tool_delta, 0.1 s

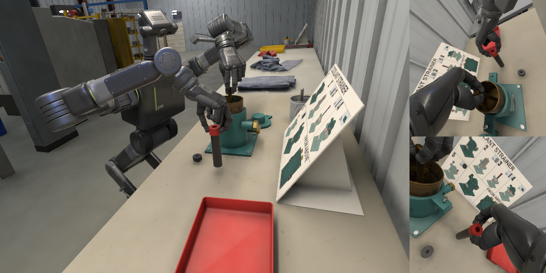R 1 282 641, 0 100 0, 99 0 -14, 25, tips 15 26 124, 24 65 126, 6 66 126, -10 43 56, -22 42 51. L 63 222 819, 0 100 0, -23 0 97, 3, tips 15 -37 123, 24 -52 125, 7 -57 125, -9 -40 59, -21 -40 53. Base. Camera 436, -4 43 90, 99 10 0

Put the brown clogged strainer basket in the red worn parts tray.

R500500499500500500485t503532489i497483494m500486494r500499500l501499501 L501501450500500500497t502485495i498506498m499509496r500499498l500499499 B500500500
